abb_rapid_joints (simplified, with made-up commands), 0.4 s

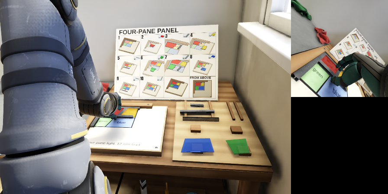R joints -22 27 -7 123 25 -32 -11, 556 97 898, 41 -1 -91, 91 -1 41, 27, tips 13 20 104, 20 60 105, 5 60 105. Torso joints 540. Base. Camera -72 -122 1269, 88 16 -44, 14 -99 -7
MoveAbsJ [-21.5,27.2,-7.0,122.8,24.6,-31.6,-10.6], v10, fine, tool0;
g_MoveTo 27.0;
Set_thumb [12.8,20.1,104.3];
Set_index [19.9,59.7,105.2];
Set_middle [5.2,59.8,105.3];
Set_torso [539.5];
Set_base [0.0,0.0,0.0];

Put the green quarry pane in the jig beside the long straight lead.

MoveAbsJ [-12.1,15.7,-5.9,130.9,8.3,-27.4,-2.0], v150, fine, tool0;
g_MoveTo 70.7;
Set_thumb [12.6,-2.4,104.3];
Set_index [19.9,79.9,105.3];
Set_middle [5.2,80.0,105.4];
Set_base [-0.1,-0.1,0.0];
